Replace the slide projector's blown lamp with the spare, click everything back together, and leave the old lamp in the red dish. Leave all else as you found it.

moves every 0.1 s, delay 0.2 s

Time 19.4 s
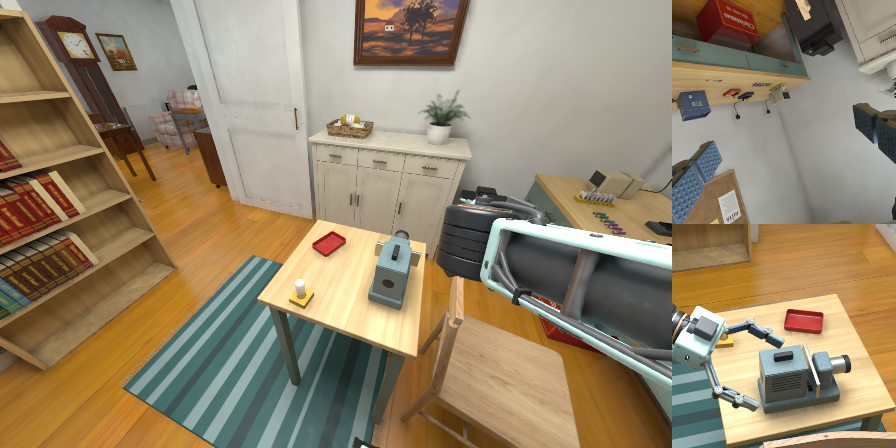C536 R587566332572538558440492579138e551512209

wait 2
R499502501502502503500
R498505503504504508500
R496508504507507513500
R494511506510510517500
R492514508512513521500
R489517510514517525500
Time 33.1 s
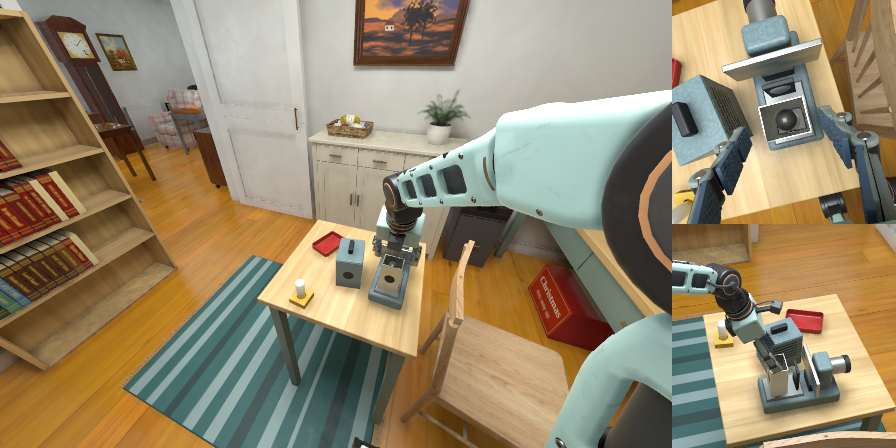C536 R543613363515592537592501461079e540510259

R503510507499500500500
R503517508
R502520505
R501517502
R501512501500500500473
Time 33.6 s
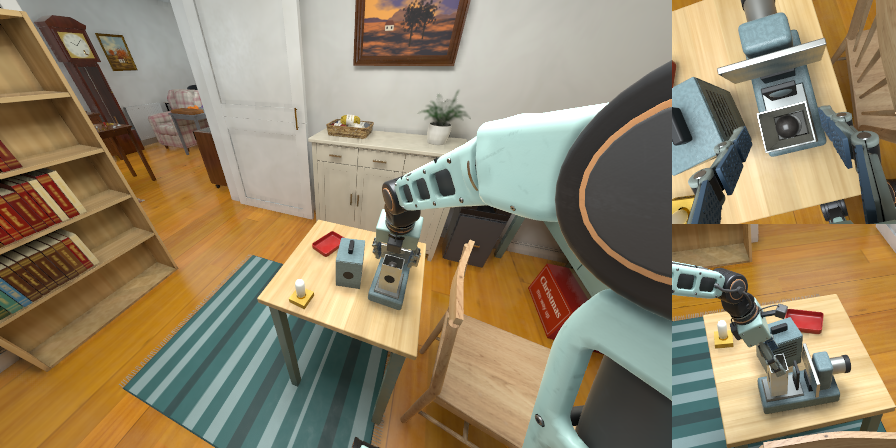C536 R544620366515592535592500461079e539512265

R500508500
R500506499
hold
hold
R500491500
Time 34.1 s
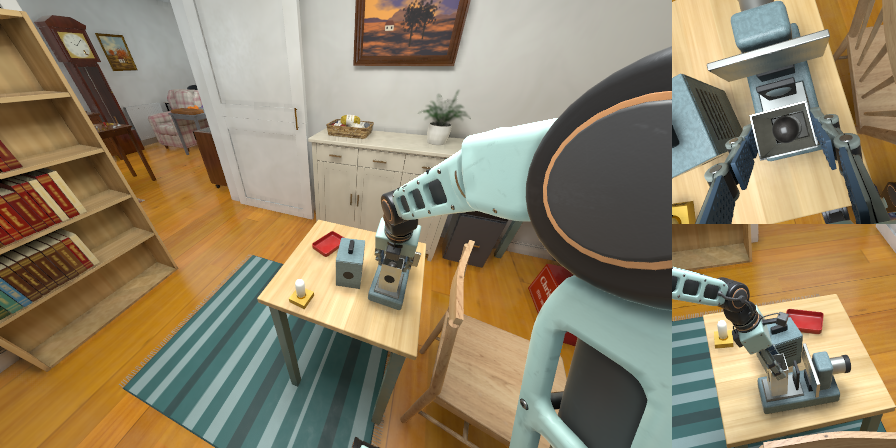C536 R544624366515592536592500461058e538513267

R500479500
R500464501
R500455501
R499449500
R498448499
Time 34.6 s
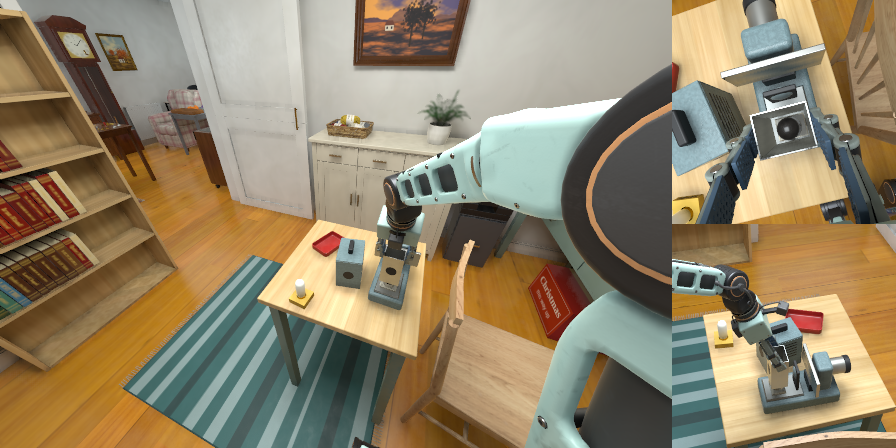C536 R544610366515592535592500461058e540511261

R493451494
R487462488
R479492481
R474522476
R475539476
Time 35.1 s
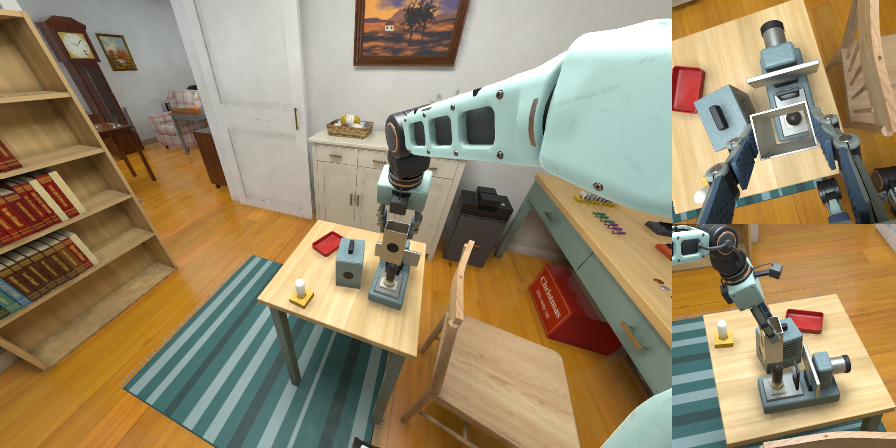C536 R539590361514592536592501461058e540508251

R477544478
R480546480
R483547482
R487546486
R491543491
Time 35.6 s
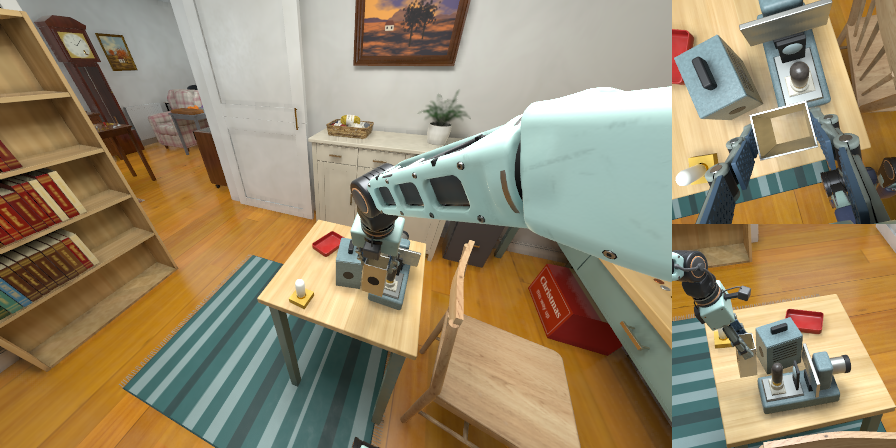C536 R527614350515592536592500461058e539508250

R495533495
R498522498
R500510499
hold
hold
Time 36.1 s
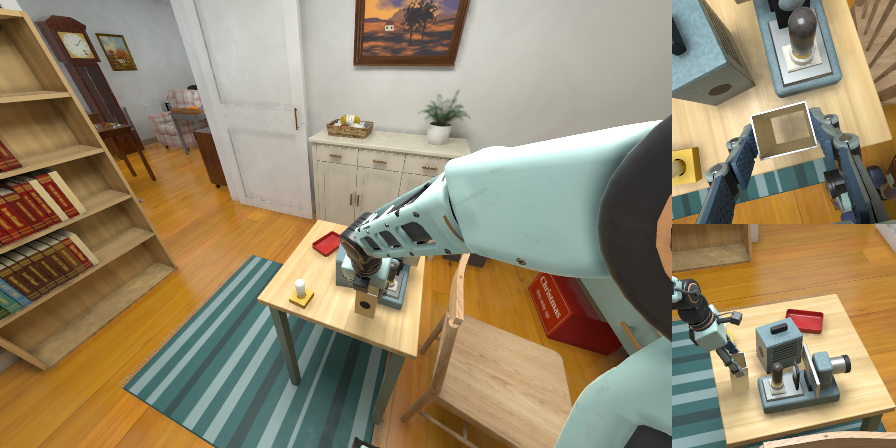C536 R524629347515592535592500461058e536510257

hold
R500508501
R500515501
R500516501
R500512500
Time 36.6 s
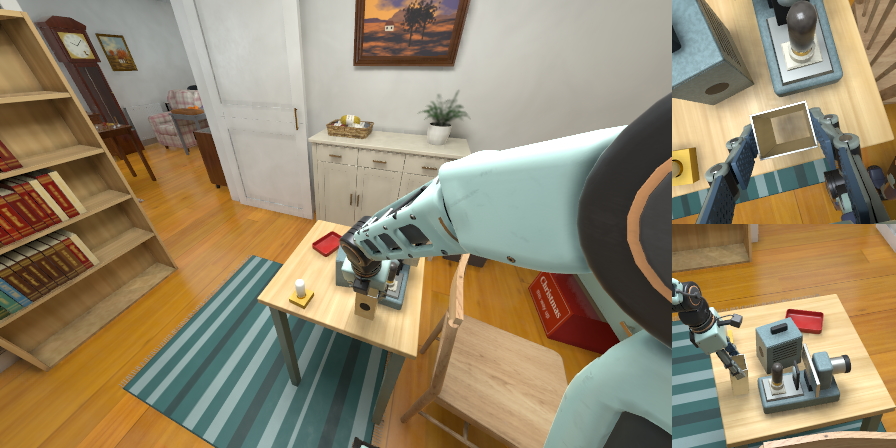C536 R524633347515592535592500461058e535511260

R500509500
R500507500500500500521
hold
hold
hold
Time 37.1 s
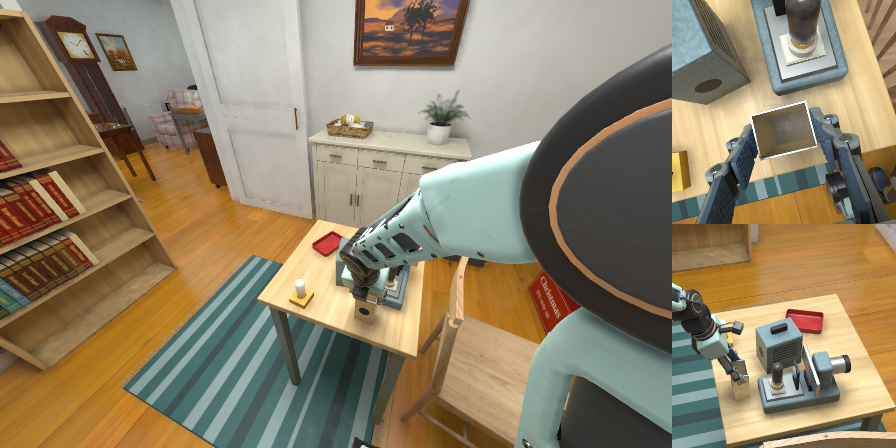C536 R524637348515592535592500461065e534512263

hold
hold
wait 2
R500491500
R501480501
R504468504
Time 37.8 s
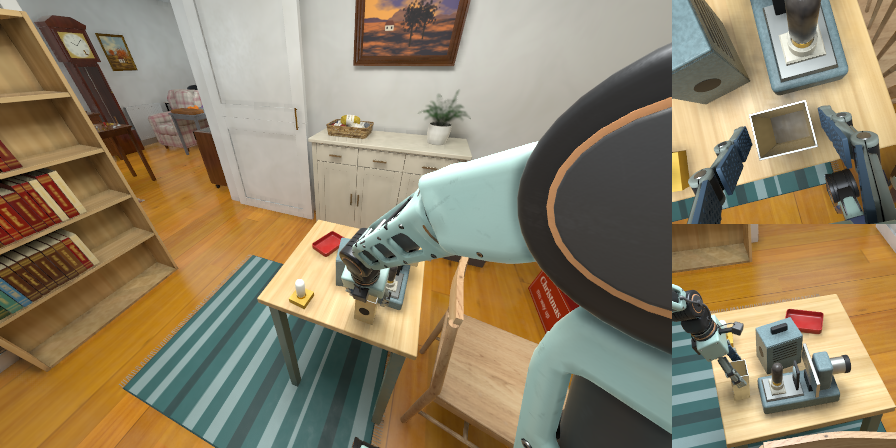C536 R524636347515592535592500461079e535511262

R509461509501500500471
R518462516502499499500
R527469523503498499500
R532481527503498499500
R532490527503499499500
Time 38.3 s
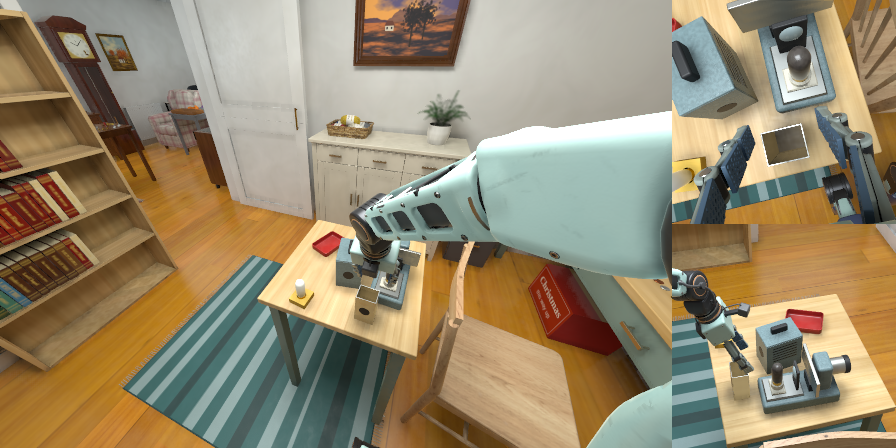C536 R532618354515591538593501463060e539509254

R524498521502499499500
R515503513502499499500
R507503506
hold
hold
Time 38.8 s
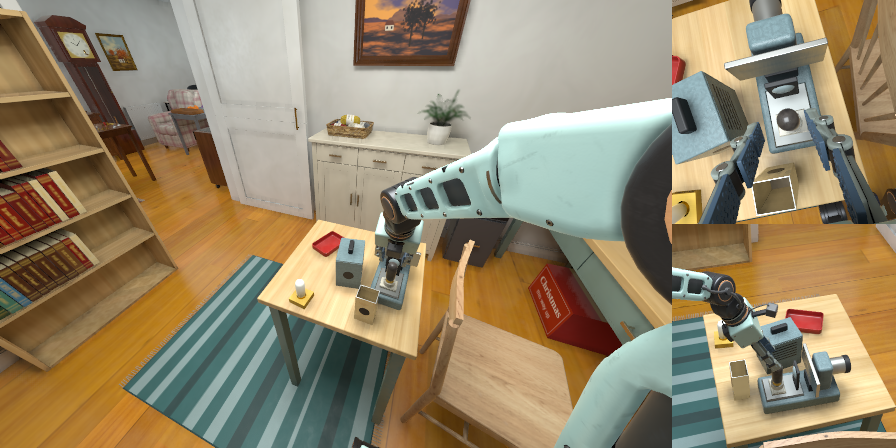C536 R543616363515590541594501465050e540510258

R502506504
R503513508
R503521508500500499500
R502525505
R500522502
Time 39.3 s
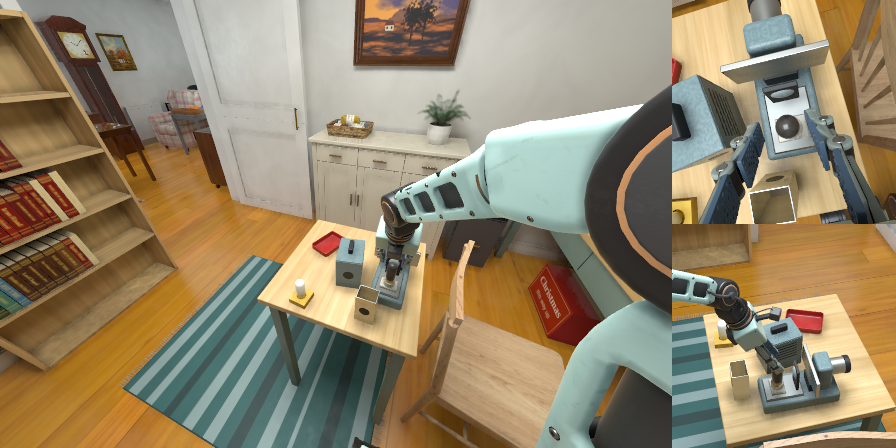C536 R544621366516590542593500464050e540511263

R500515500500500500473
R500509499
R500506500
hold
R499501500
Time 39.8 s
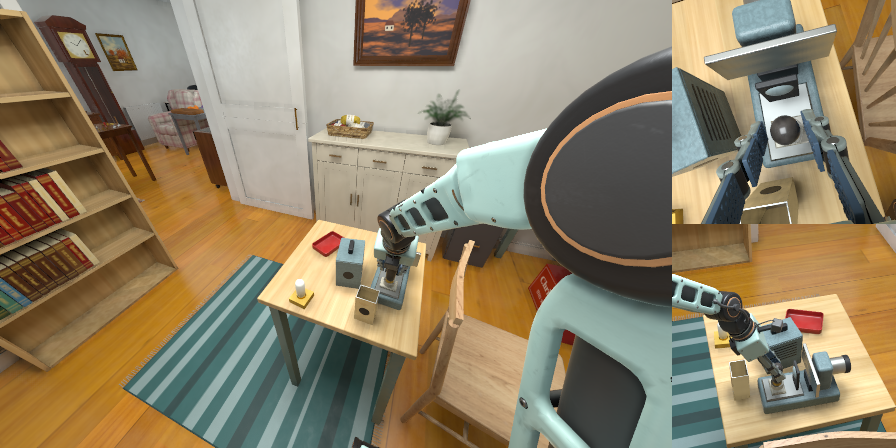C536 R544629366516589542593499464031e539513268

hold
hold
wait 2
R499490500
R499480500
R499475500
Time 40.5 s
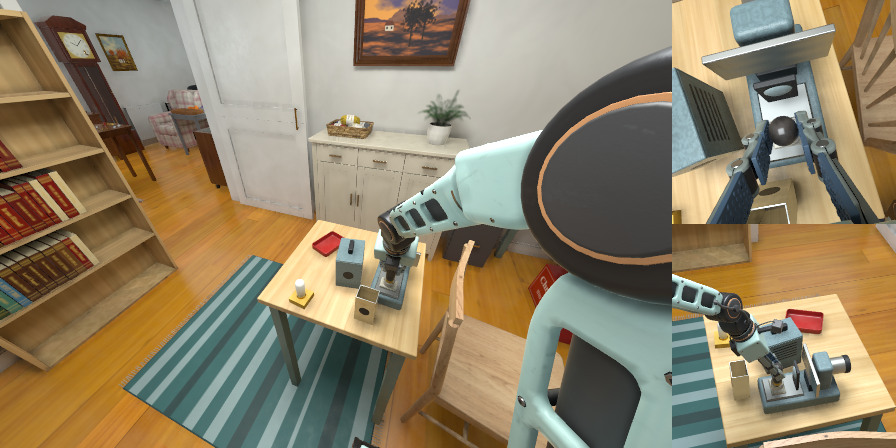C536 R544629366516590541593499464028e539513267

R500485500
R500494501
hold
hold
hold
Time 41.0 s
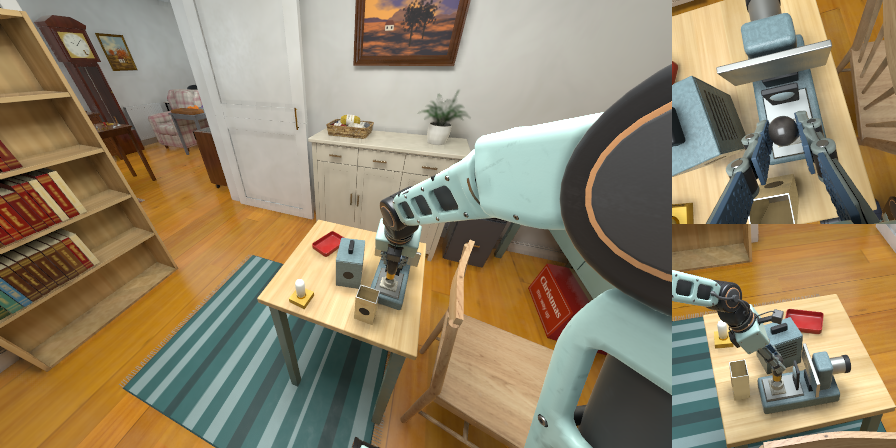C536 R544621366516589542593500464028e540511264

R499491501
R496481505500499500500
R488474514500496500500
R480472525500494500500
R473476533500492500500
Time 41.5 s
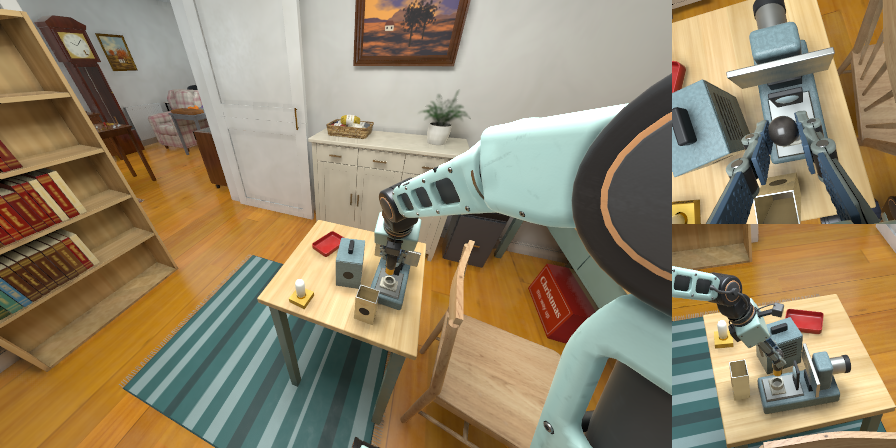C536 R542614369515589542594500467028e540511263

R469482538501491500500e491509524
R468487540501490501500
R466489541501490501500
R467490541501490500500
R466489540501489500500
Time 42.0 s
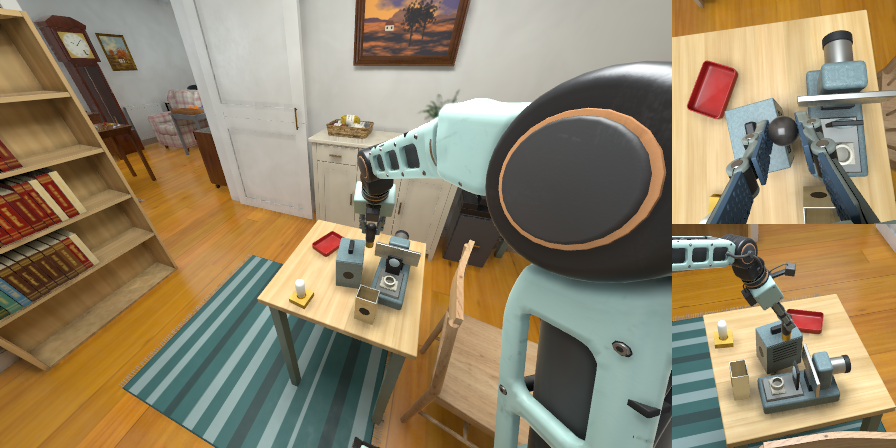C536 R525604390507590543599500483028e536517277

R466489540501490501500
R467490541501490501500
R467494541501490501500
R467500540502490501500
R471514536502491500500
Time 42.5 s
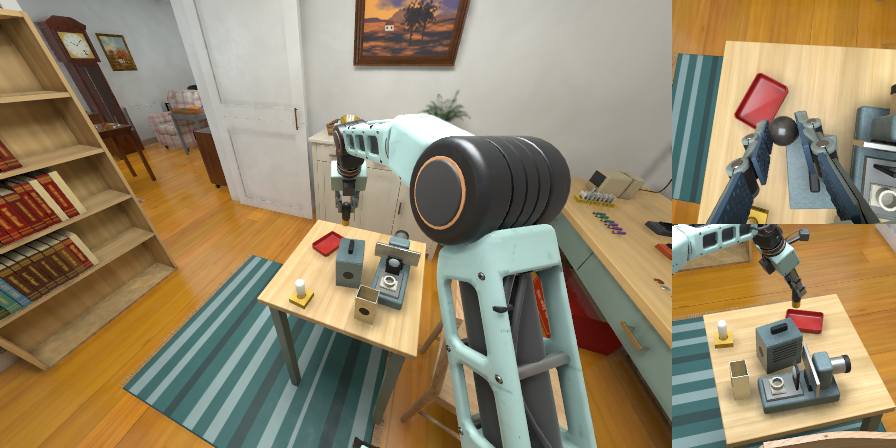C536 R507599412499590543600500503028e532530297

R476528530501493500500
R484540520501495501500
R492547511
R498547504
R500544500501500500500
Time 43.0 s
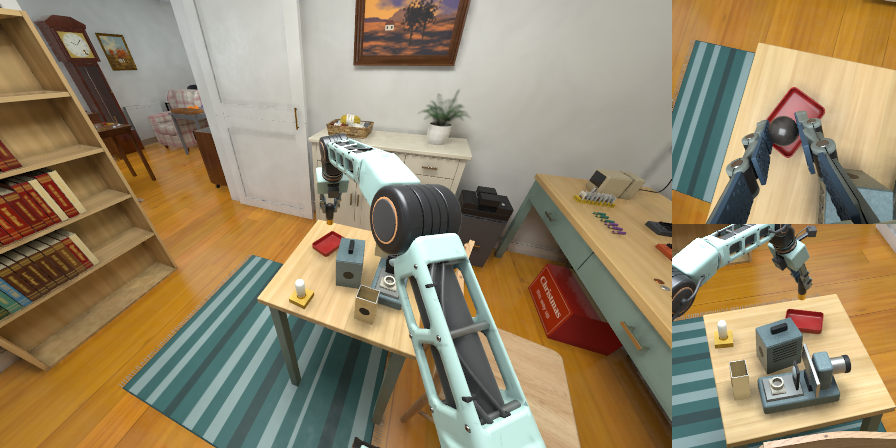C536 R496616425493590544599501514028e527548311

R501535499
R500521500
R500509500
hold
hold
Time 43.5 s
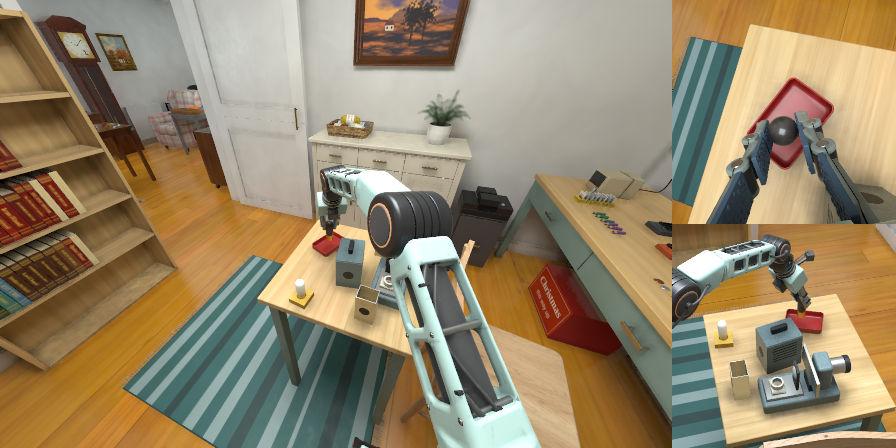C536 R496632426493589544599500514028e526551313

R500506500
R500514500500499500500
R500521499
R500521499
R500516500
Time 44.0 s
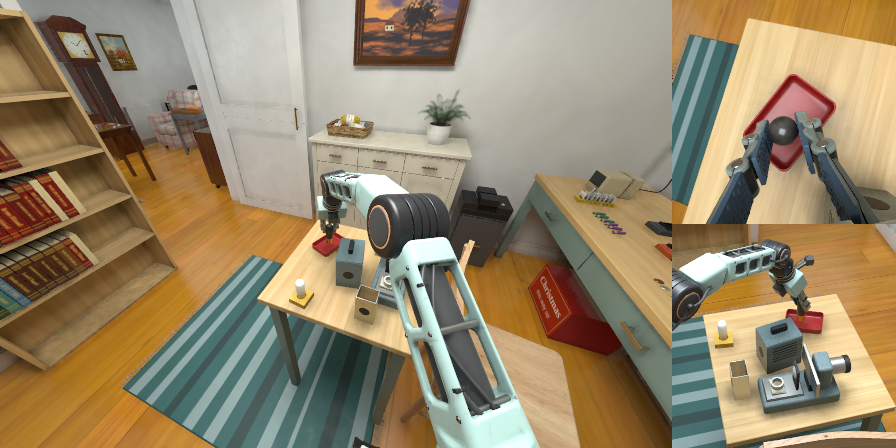C536 R496638425493589544599500515028e526552314

R500511500499499500500
R500507500
R500506500500500500521
hold
hold
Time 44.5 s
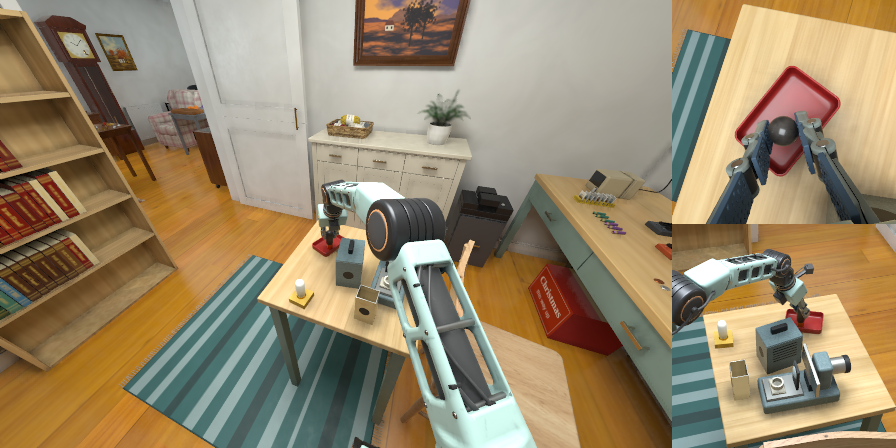C536 R496644426492589544599501516029e526554315

hold
hold
hold
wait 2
R500491500
R500479500
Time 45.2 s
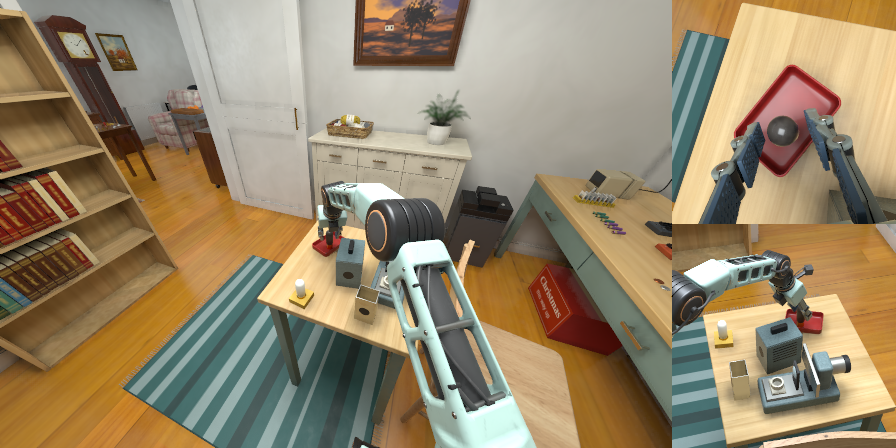C536 R496644425493590544599500516050e526555315

R499465497
R498458491
R494458480499499500500
R490466468
R486480459499498499500
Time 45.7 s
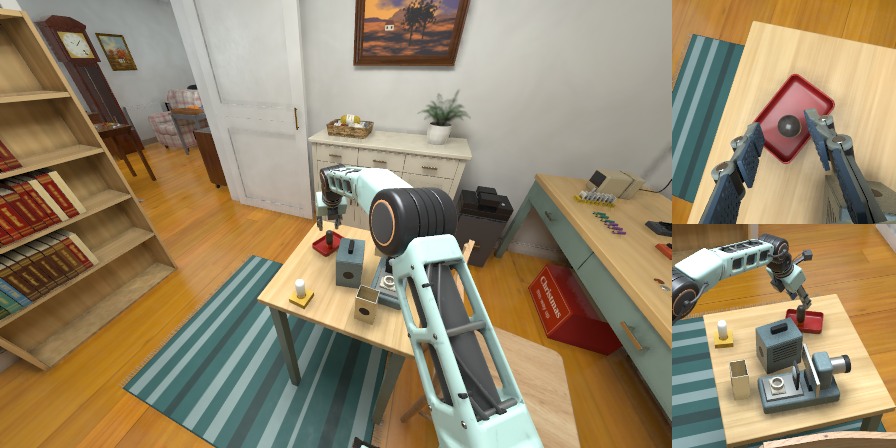C536 R494626421492590544599501516050e527545309

R484493453499498499500
R484503451498498499500
R485507450
R484508451498498500500
R484509450498498500500
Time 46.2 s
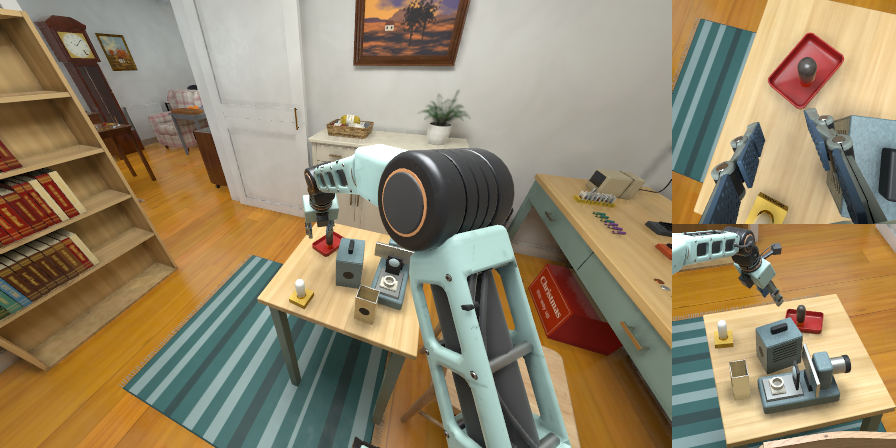C536 R486623396492590542598500519050e525528292

R485509451498498500500
R485510452
R486510454498499499500
R486511458498498499500
R490510471
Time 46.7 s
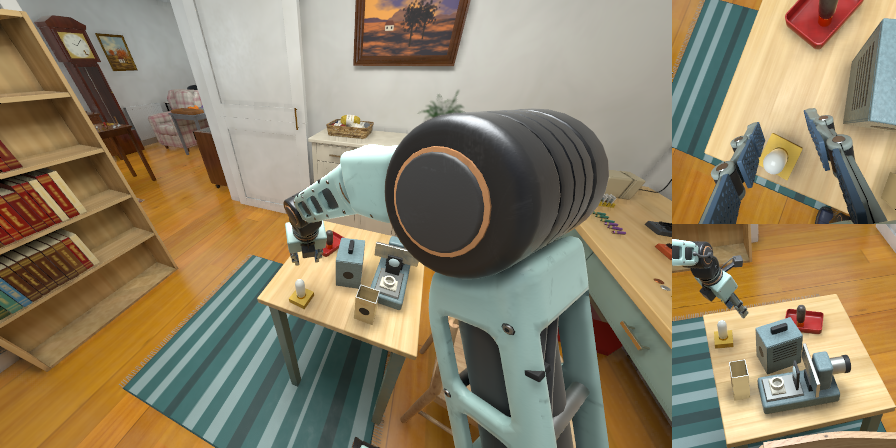C536 R477628369491591540597500523050e523519277

R495510482
R498506492
R499502498499500500500
hold
hold
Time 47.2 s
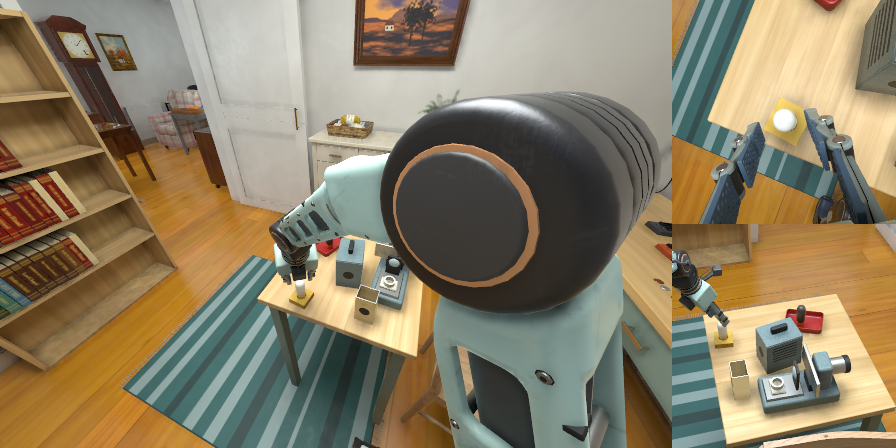C536 R474632360490591539597500524050e522517273

R499505504
R497512508
R497521508
R498525505
R500522502
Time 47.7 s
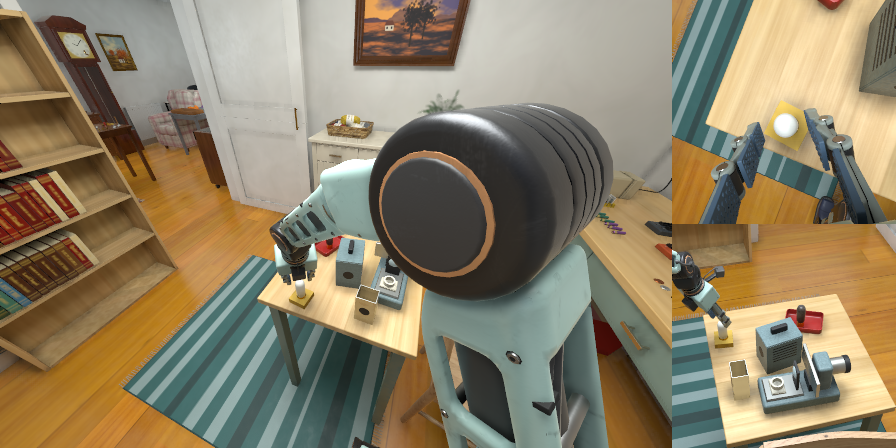C536 R473637362490592539597500524050e519520277

R500515501500499500474
R500509500
R500506500
hold
hold
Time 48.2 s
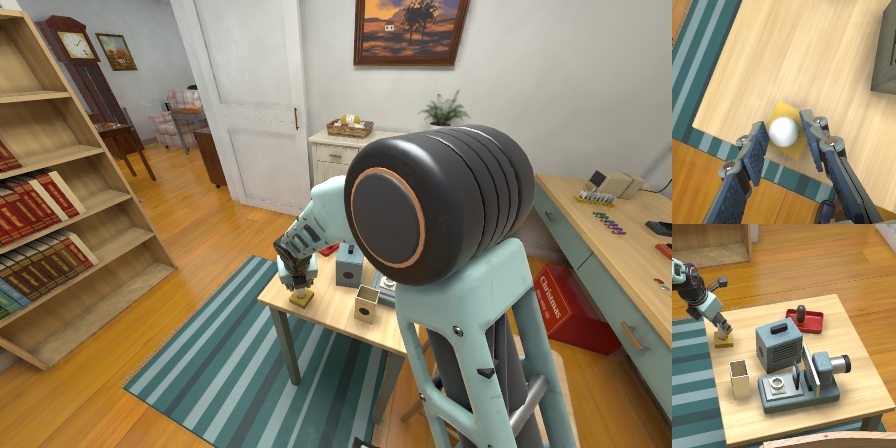C536 R473645363490592539597500524029e517523281

hold
R500501500500500500494
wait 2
R500490500
R500479500
R504464500500501500500
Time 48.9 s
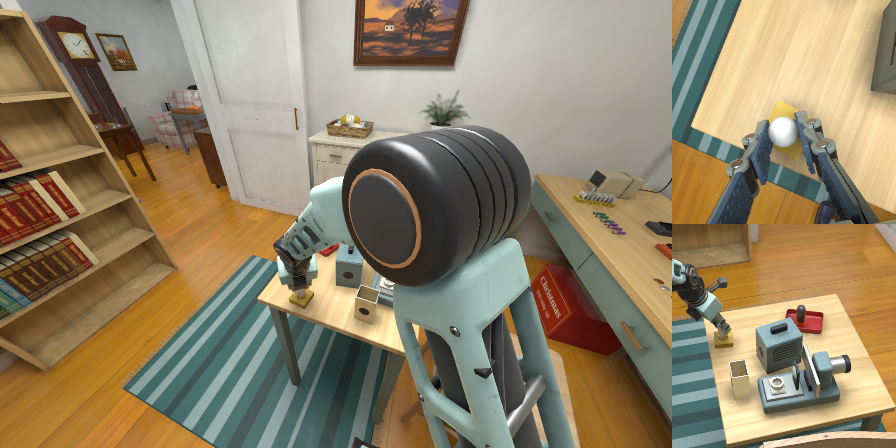C536 R473644363490592539597500524028e517522280

R509456501500503500500
R520455502500505500500
R532462502500508500500
R543474503499510500500
R550486503499512499500
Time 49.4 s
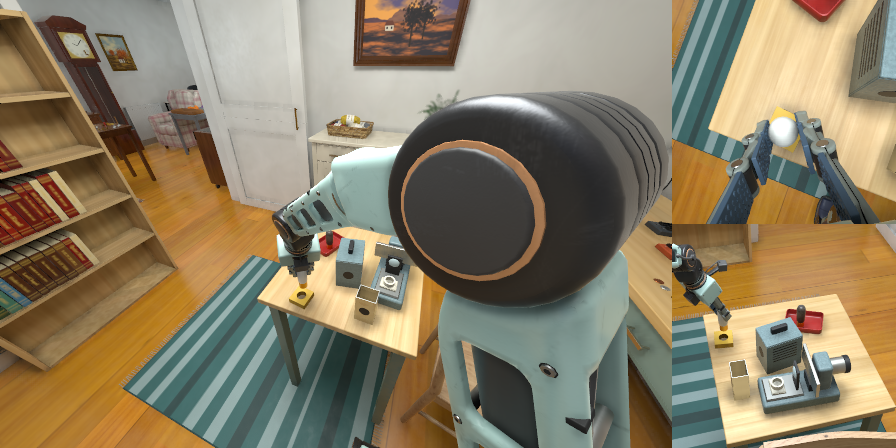C536 R480624364492592539598500519028e526515270

R553494504500513500500
R553498503500513500500
R553500503500513499500
R553501503500513499500
R554501503500514499500
